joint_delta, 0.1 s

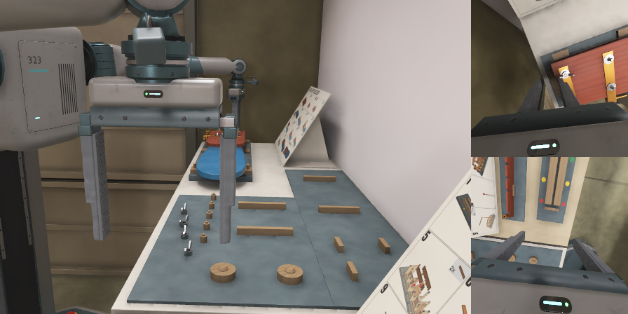R joints 100 55 -92 87 -85 96 -73, 642 -418 177, 0 0 -100, -96 -28 0, 128. L joints 97 97 -97 65 90 -89 -26, 325 872 80, 0 -1 -100, 9 -100 1, 43. Torso joints 641. Base. Camera 837 -777 360, -29 93 -24, 95 30 2

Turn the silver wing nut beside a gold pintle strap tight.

R500500500500500500500500 L491456497455506507536499 B500500500
